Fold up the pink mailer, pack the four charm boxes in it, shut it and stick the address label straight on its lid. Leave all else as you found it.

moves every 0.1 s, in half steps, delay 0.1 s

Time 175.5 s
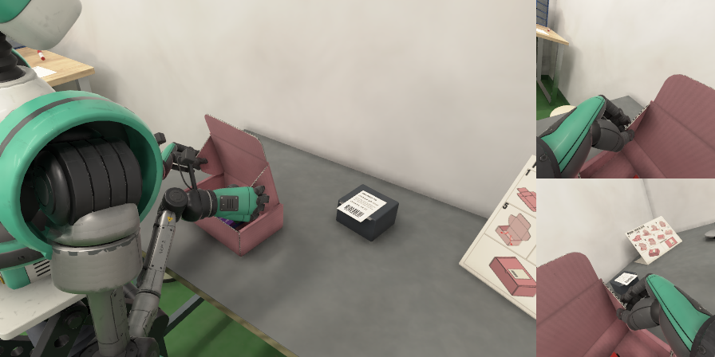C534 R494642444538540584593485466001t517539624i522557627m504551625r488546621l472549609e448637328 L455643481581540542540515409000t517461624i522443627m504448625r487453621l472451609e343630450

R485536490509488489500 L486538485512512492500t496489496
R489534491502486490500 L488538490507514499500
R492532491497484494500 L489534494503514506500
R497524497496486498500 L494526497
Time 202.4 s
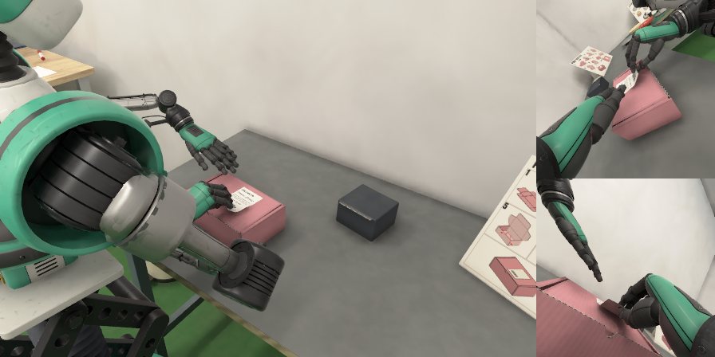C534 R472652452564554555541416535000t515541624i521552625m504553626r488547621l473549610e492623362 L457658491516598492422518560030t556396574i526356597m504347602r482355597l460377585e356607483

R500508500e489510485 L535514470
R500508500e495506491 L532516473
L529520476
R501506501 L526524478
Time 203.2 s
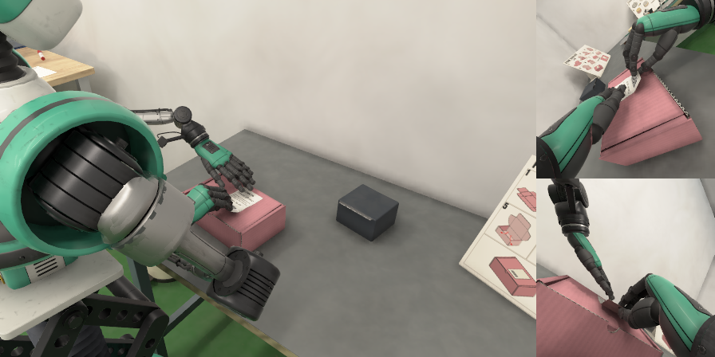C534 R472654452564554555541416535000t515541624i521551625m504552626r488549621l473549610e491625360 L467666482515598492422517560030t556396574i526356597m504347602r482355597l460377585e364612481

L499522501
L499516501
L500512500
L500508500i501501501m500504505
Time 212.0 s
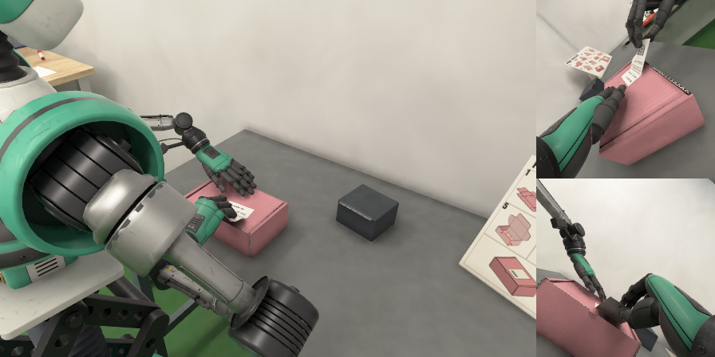C534 R473648437541555573527416548000t515542623i520553624m504554624r488549621l472552609e502614332 L468669482518598490422521559030t555396574i527357596m507347602r482355597l460377585e364613479

R509444519
R512448522 Li500501502m499514513
R510454523 Li500501502m498514514
R509470516
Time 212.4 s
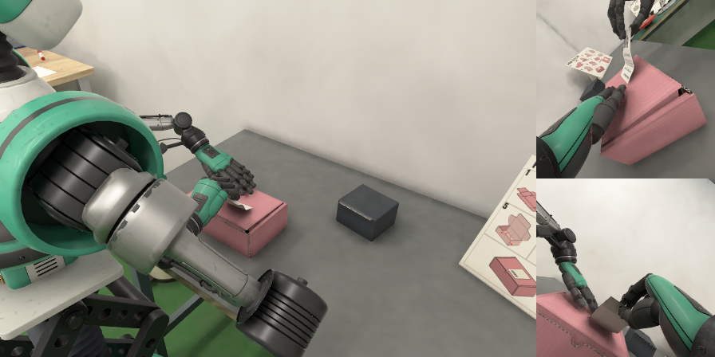C534 R475638441541555573527416548000t515542623i520553624m504553624r488549621l472552609e505610333 L468669482519598490422521559030t555396574i527356596m506347602r482355597l460377585e364613479

hold
Lm498514513
R501500501 Lm498513513
hold
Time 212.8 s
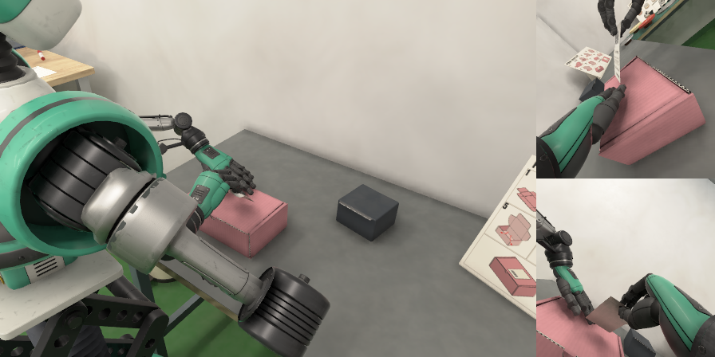C534 R475635442541555573527416548000t515542623i520553624m504553624r488549621l472552609e506609333 L468669482519598490422521560030t555396574i527357597m506347602r482355597l460377585e364613479

L494496503m498513512
L491470505m498514513
R505500514500504500500 L475454512504494507500
R513500540500512500500 L451452521503488506500m499510508
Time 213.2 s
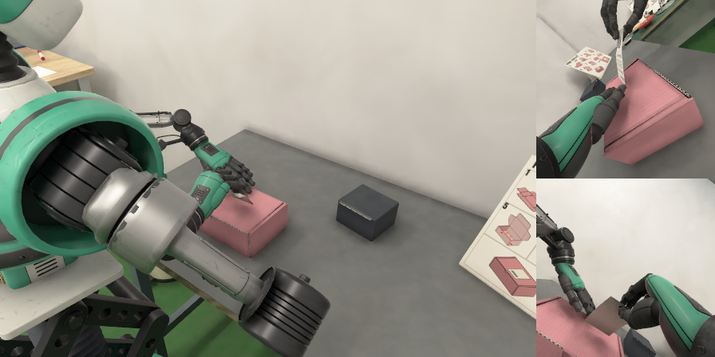C534 R476635442541555573527416548000t515542623i520553624m504553624r488549621l472552609e506610333 L467665483517598491422519559025t555396574i527357597m504356611r482355597l460377585e363612480

R518498560500518500500 L437462523500484503500m500496497e427464513
R517498566500520500500 L434472523499486501500m501490491
R514502550500516500500e485522555 L451484518499490501500m501490491
R506512524 L476492509500494500500m501493493
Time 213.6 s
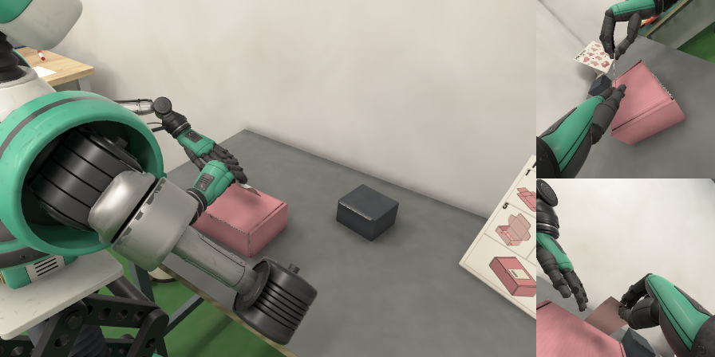C534 R479635454549555568532416544000t515542623i520553624m504553624r488549621l472552609e503615343 L454658487516598493416517552027t555396574i527357597m504353609r482355597l460377585e350606482

R501518501 Lm500495495
R496522490 Lm500497496
R492522488
R489524485
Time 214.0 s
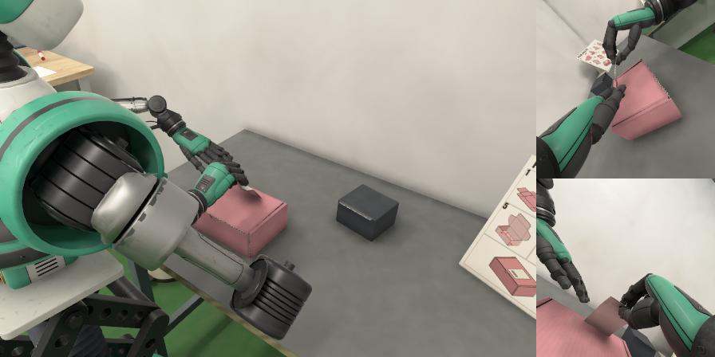C534 R479640454551555567533416543000t515542623i520553624m504553624r488549621l472552609e501617346 L453658488517598494415518550030t555396574i527357597m504347602r482355597l460377585e347604482

R486526485
R487530483
R488534484
R489538485
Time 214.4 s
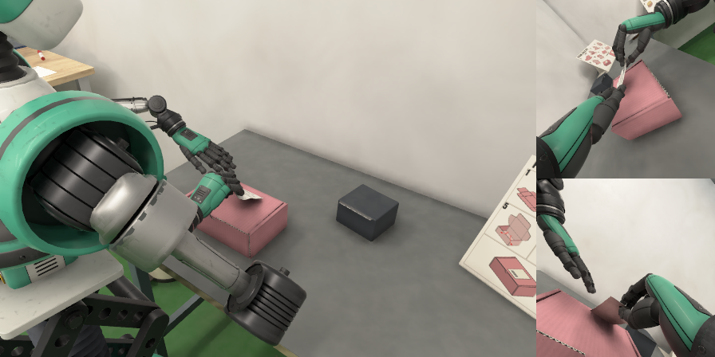C534 R477644451551555567533416543000t515542623i520553624m504553624r488549621l472552609e500619345 L453658488517598494415518550030t555396574i527357597m504347602r482355597l460377585e347604482

R492532488
R495516494
Re503498506
R500500500
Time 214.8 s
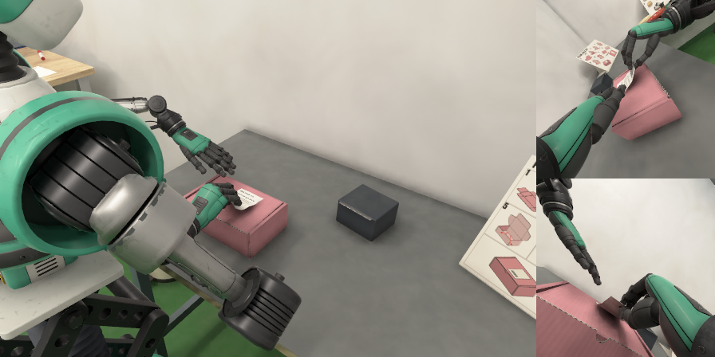C534 R476650450551555567533416543000t515542623i520553624m504553624r488549621l472552609e498620345 L453658488517598494415518550030t555396574i527357597m504347602r482355597l460377585e347604482

hold
L503500497
R503506500 L515502489
R506512500500498500500 L528506480
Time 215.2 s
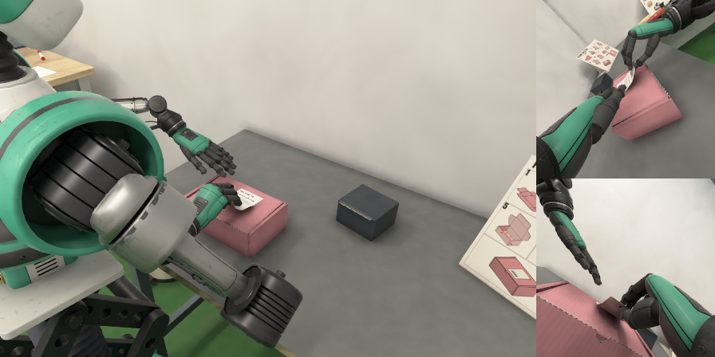C534 R476650450551555567533416543000t515542623i520553624m504553624r488549621l472552609e498620345 L454658487517598494415518550030t555396574i527357597m504347602r482355597l460377585e348605482

R504516499 L536510474
R501514499 L538512473
R499512499 L536516474
R499510499 L531520477
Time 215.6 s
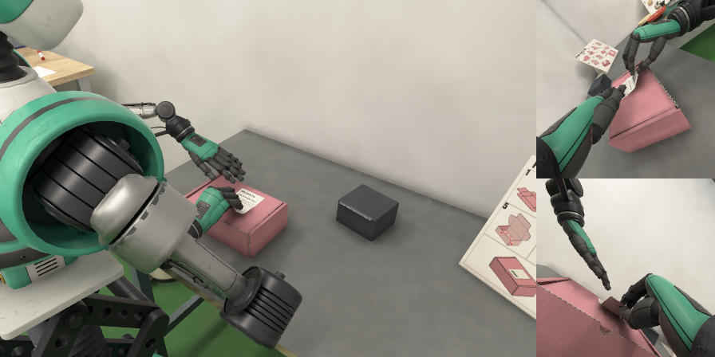C534 R476653450550555567533416544000t515542623i520553624m504553624r488549621l472552609e498621345 L461661482516598493415517550030t555396574i527357597m504347602r482355597l460377585e354608482

L526524481
R500504500t500507497i500495498 L520526484
R501502501 L512528492
L504530496
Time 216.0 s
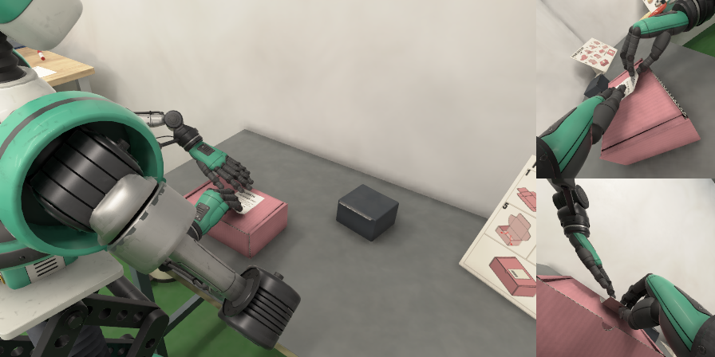C534 R476654449550555567533416544000t515541623i521553624m504553624r488550621l472552609e498621345 L466666479516598494415517550030t555396574i527357597m504347602r482355597l460377585e358611480

L500528500
L500526500
L500526500i500500499
Rt500508498i500496499m500498500r500498499 L499530499m500501502
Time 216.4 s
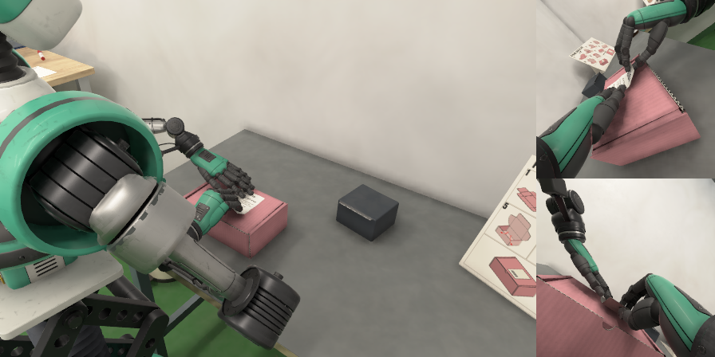C534 R476654449550555567533416544000t515541623i521553624m504553624r488549621l472552609e498621345 L466670479518598493416519550032t555396574i527355596m504344598r482354596l460377585e358613479

Rr500499500 Li500502502m500504505
L499520499i500501502m500506508r501503504
Lm500505507r501504505
Li500503504m500508510r501505506
